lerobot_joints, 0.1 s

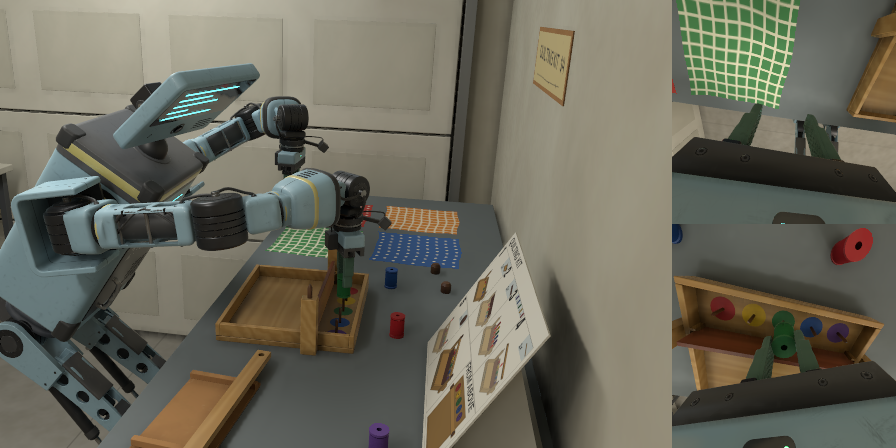R joints 134 15 -95 67 100 -92 27, 618 -89 95, 0 0 -100, 43 -90 0, 29. L joints 155 59 -97 119 -66 100 56, 422 274 182, -1 0 -100, -9 -100 0, 59. Torso joints 298. Base. Camera 756 -1381 662, -12 94 -32, 99 13 3
{"right_j1.pos": 134.0, "right_j2.pos": 15.4, "right_j3.pos": -94.6, "right_j4.pos": 67.5, "right_j5.pos": 99.8, "right_j6.pos": -92.1, "right_j7.pos": 26.6, "right_grip.pos": 26, "left_j1.pos": 154.6, "left_j2.pos": 59.3, "left_j3.pos": -97.2, "left_j4.pos": 118.9, "left_j5.pos": -66.5, "left_j6.pos": 99.5, "left_j7.pos": 55.7, "left_grip.pos": 54, "t1.pos": 298.2, "forward.pos": 0.0, "left.pos": 0.0, "turn_left.pos": 0.0}

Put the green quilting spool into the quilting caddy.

{"right_j1.pos": 133.9, "right_j2.pos": 15.4, "right_j3.pos": -94.6, "right_j4.pos": 67.6, "right_j5.pos": 99.7, "right_j6.pos": -91.9, "right_j7.pos": 26.8, "right_grip.pos": 18, "left_j1.pos": 154.6, "left_j2.pos": 59.3, "left_j3.pos": -97.1, "left_j4.pos": 118.9, "left_j5.pos": -66.5, "left_j6.pos": 99.5, "left_j7.pos": 55.7, "left_grip.pos": 54, "t1.pos": 298.2, "forward.pos": 0.0, "left.pos": 0.0, "turn_left.pos": 0.0}
